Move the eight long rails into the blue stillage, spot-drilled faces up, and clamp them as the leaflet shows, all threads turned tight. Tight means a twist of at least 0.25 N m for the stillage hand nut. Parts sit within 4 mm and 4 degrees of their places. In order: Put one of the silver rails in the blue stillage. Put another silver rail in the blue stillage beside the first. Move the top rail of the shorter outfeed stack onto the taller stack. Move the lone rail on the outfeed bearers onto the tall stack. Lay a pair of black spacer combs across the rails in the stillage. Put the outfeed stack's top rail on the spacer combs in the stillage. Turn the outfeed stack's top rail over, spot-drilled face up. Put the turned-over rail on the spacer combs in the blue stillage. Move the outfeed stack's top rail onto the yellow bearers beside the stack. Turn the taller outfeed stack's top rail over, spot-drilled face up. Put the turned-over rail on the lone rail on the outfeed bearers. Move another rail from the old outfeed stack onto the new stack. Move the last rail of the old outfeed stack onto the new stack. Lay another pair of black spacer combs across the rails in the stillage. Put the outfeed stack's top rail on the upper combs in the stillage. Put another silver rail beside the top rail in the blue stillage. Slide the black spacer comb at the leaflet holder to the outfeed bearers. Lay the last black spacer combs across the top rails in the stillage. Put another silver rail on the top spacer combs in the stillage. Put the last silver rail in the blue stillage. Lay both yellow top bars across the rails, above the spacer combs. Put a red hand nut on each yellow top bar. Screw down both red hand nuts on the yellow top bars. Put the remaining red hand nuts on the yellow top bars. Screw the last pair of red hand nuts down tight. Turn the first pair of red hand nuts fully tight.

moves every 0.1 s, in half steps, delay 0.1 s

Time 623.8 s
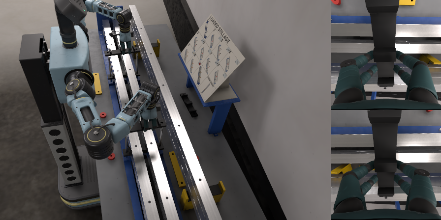C547 R504741450500600500471500596033t519475630i519524630m481524631r481475631e464688384 L460741593500600500471500596034t519523630i519473630m481475630r481524630e391688627

R498500499
hold
hold
hold
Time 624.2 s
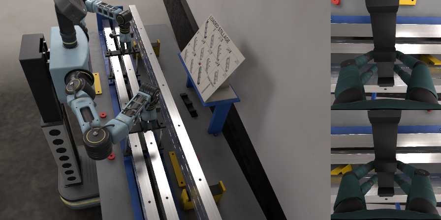C547 R504741450500600500471500596033t519475630i519524630m481524631r481475631e464688384 L460741593500600500471500596034t519523630i519473630m481475630r481524630e391689627

hold
R498506501 L500506500500504500500
R501512502 L502514501500506500500
R502518501 L505518503500506500500
R502516501 L505518503500506500500
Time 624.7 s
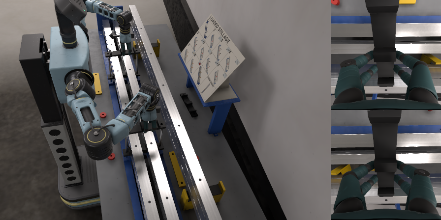C547 R504743450500600500471500596033t519475630i519524630m481524631r481475631e464688384 L461743594500600500473500596034t519523630i519473630m481475630r481524630e392688627

R502514499 L502514501
R500512500 L500512500
R498510501 L498510499
R498510499 L498510499
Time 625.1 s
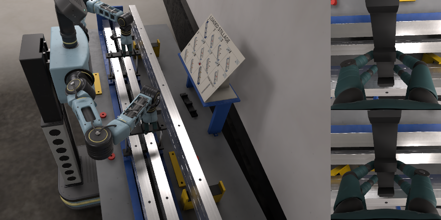C547 R505746450500600500471500596033t519475630i519524630m481524631r481475631e465688385 L461746594500600500475500597034t519523630i519473630m481475630r481524630e392689627

R498506499
hold
hold
hold
R498506501 L498508499
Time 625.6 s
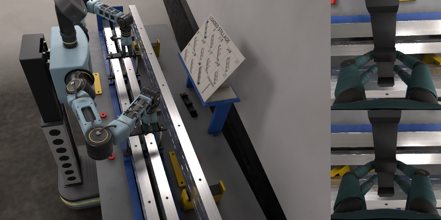C547 R505747450500600500471500596033t519475630i519524630m481524631r481475631e465689385 L461747594500600500475500597034t519523630i519473630m481475630r481524630e392689627

R498516501 L498516499
R498522499 L498524501
R498524499 L498524501
R498516499
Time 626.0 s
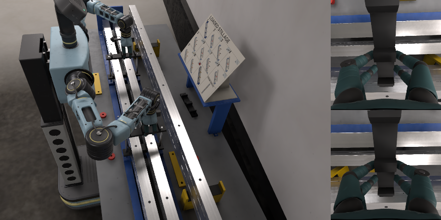C547 R504750450500600500471500596033t519475630i519524630m481524631r481475631e465689385 L461749594500600500475500597034t519523630i519473630m481475630r481524630e392689627

R499508502 L498518501i500534485m500534484r500467485
hold
hold
hold
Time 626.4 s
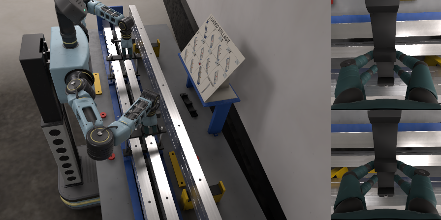C547 R505751450500600500471500596033t519475630i519524630m481524631r481475631e465689385 L461751594500600500475500597034t519523630i519473630m481474630r481524630e393689627

hold
R498526499 L498526501
R499554498 L500554500
R499576498 L500576500
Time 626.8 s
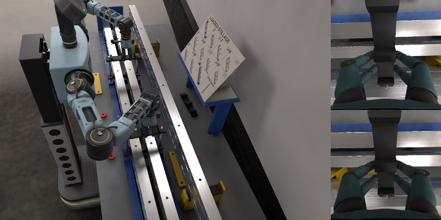C547 R504755450500600500471500596033t519475630i519524630m481524631r481475631e466690385 L461755594500600500475500597034t519523630i519473630m481474630r481524630e393690628

R500582500 L500582500
R498584501 L498584499
R498582499 L496580499
R498568499e510508507 L496568499e521514500
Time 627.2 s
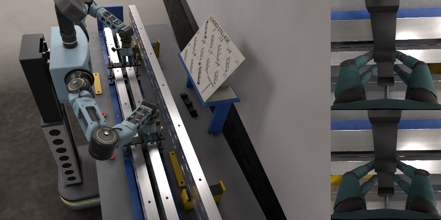C547 R505769450500600500471500596033t519475630i519524630m481524631r481475631e469691387 L461769594500600500475500597034t519523630i519473630m481474630r481524630e397690628

R498550499 L498550499e514512498
R496528499 L498528499e508510500
hold
hold
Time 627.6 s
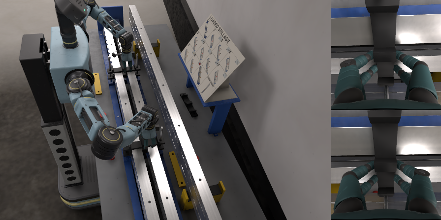C547 R504775450500600500471500596033t519475630i519524630m481524631r481475631e470692388 L461775594501600500475500597034t519523630i519473630m481474630r481524630e398692628

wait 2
R500502500t500511497i500480493m500480493r500521493 L498502499t500488496i500518495m500519494r500483494
Rt500499500i500499500m500500501r500500501 Lt500499500i500499500m500499500r500500501
Rt500498500i500502500m500502500r500498500 Lt500502500i500498500m500498500r500502500
Rt500496500i500504500m500504500r500496500 Lt500504500i500496500m500496500r500504500
Rt500490501i500511500m500511500r500489500 Lt500512500i500490500m500490500r500511500
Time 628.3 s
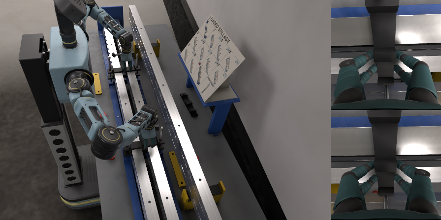C547 R504775450501600500471500596038t519472630i519527631m481526631r481473631e470692388 L461775594501600500475500597038t519525630i519470630m481472630r481526630e399692628

Rt500485501i500517500m500518500r500482500 Lt500518500i500485500m500482500r500519500
R498502499t500489500i500513500m500520499r500481499 L498502501t500513501i500490501m500481501r500520501
Rt500495500i500507500m500517499r500483499 Lm500484500r500518500
Rm500511499r500488499 Lm500489500r500513500
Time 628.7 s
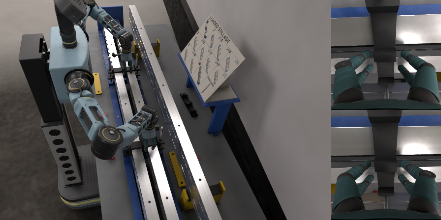C547 R504776450500600500471500596066t519459631i519541631m481543631r481458630e470692388 L461775594501600500475500597067t519541631i519458631m481457631r481542631e398692628

Rm500502500r500493500
R498480501m500495501r500498500 L498480501m500497500r500503500
R498444501m500493501r500503501 L498444501m500501500r500499500
R498410501r500507501 L498410499m500506500r500494500
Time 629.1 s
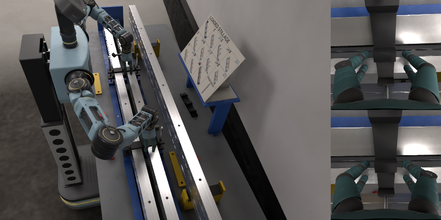C547 R504774450500600500471500596067t519458631i519542631m481547631r481449630e469692387 L461774594500600500475500597068t519542631i519458631m481449631r481551631e397692628

R498392499r500507501 L498392499m500508500r500492500
R498388499r500506500 L498386499
R498386499m500499500 L498384499m500504500r500496500
R506394498498506501500r500502500 L503392503501492502500
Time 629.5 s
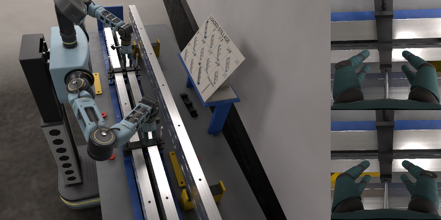C547 R504757450501600501471500596067t519458631i519542631m481543631r481457631e465690385 L461757594501600500475500597068t519542631i519458631m481456631r481544631e392691627

R516406498498518501500 L514408513501478502500
R532430497500536500500 L527434523501460502500
R548458495501552502500 L538460533498444501500
R559480494501564502500 L546480537500434500500
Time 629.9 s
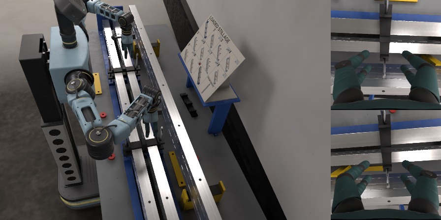C547 R508743450501600500483500599067t519458631i519542631m481543631r481458631e467688386 L464743596500600500462500592068t519542631i519458631m481457631r481543631e395688628

R564492492500570500500 L549492540500428500500
R564496492500572500500 L549496540500428500500
R564496492499572498500e531484522 L547496543500426500500e535480498
R564496492499572498500e531482522 L547496543501428498500e537482498
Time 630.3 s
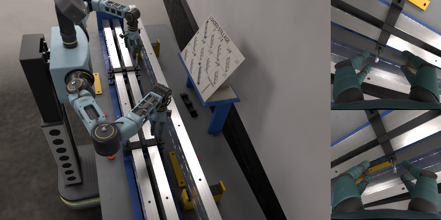C547 R519741449500600500523500597067t519458631i519542631m481543631r481458631e472686389 L472741603499600500428500570068t519542631i519458631m481457631r481543631e401686628

R564496492499572498500 L549496542501426498500
R564496492501572498500 L547496543501428498500
R565496494501572498500 L549498542502428499500
R565496494501572498500 L549496542502428499500
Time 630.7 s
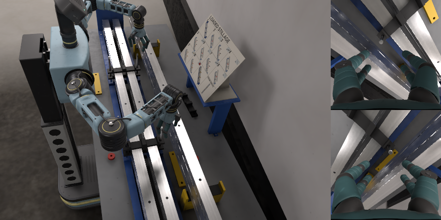C547 R530741448500600500560500580067t519458631i519542631m481543631r481458631e477684393 L481741610500600500406500534068t519542631i519458631m481457631r481543631e407684627

R565496494500572500500 L549496540502426499500
R562496493500570500500 L547496541501428498500
R560496493499568498500e533488534 L546496539501430498500e541486491
R550496494499556498500 L538496533501442498500
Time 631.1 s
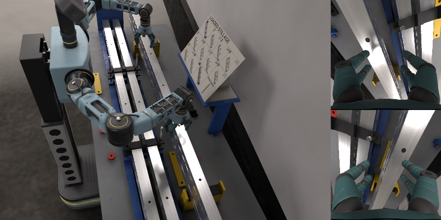C547 R541740447499600500587501549067t519458631i519542631m481543631r481458631e483682398 L489740617499600500400499493068t519542631i519458631m481457631r481543631e414683626

R532496495499538498500 L524496520501462498500
L509498510
L501498504
R498498501
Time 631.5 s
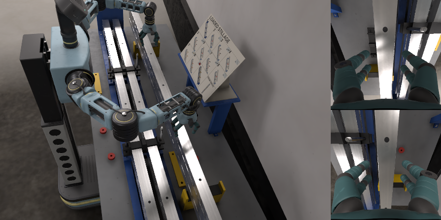C547 R546740446499600500596501529067t519458631i519542631m481543631r481458631e484681400 L493740620500600500404500471068t519542631i519458631m481457631r481543631e416681625

L498498499500500500500
hold
hold
hold
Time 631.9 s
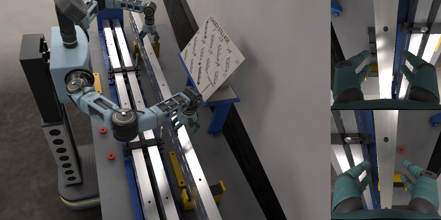C547 R546740446500600500596500529067t519458631i519542631m481543631r481458631e485681400 L493740621500600500404500471068t519542631i519458631m481457631r481543631e417681625

hold
R498530499 L496530499
R498558499 L496558499
R498572499 L498572499
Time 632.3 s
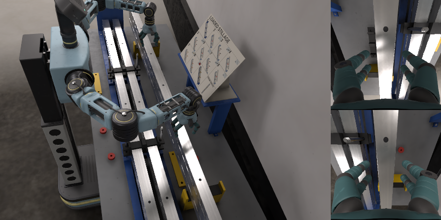C547 R546744446500600500596500529067t519458631i519542631m481543631r481458631e485683401 L493744620500600500404500471068t519542631i519458631m481457631r481543631e417682626

R498562499 L498562499
R498540499 L498540499
R498520499 L496520499
hold
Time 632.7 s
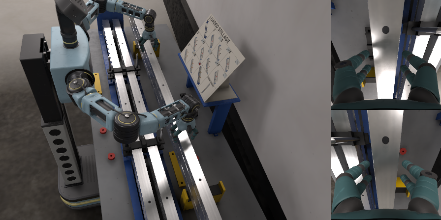C547 R547752446500600500596500529067t519458631i519542631m481543631r481458631e485685401 L493752620500600500404500471068t519542631i519458631m481457631r481543631e417685626

hold
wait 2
Rt500505500i500495500m500495500r500505500 Lt500495500i500505500m500506500r500494500
L498500499
Rt500505500i500495500m500495500r500505500 Lt500495500i500505500m500506500r500494500
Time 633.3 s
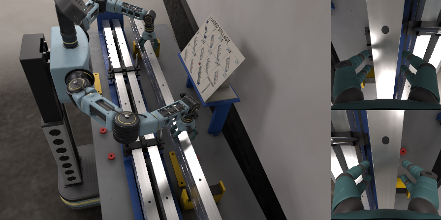C547 R547753446500600500596500529063t519461631i519540631m481540631r481460631e485685401 L493753620500600500404500471064t519539631i519460631m481460631r481540631e417685626

Rt500505500i500495500m500495500r500505500 Lt500495500i500505500m500505500r500495500
Rt500505500i500495500m500495500r500505500 Lt500495500i500505500m500505500r500495500
Rt500505500i500495500m500495500r500505500 Lt500495500i500505500m500505500r500495500
Rt500505500i500495500m500495500r500505500 Lt500495500i500505500m500505500r500495500
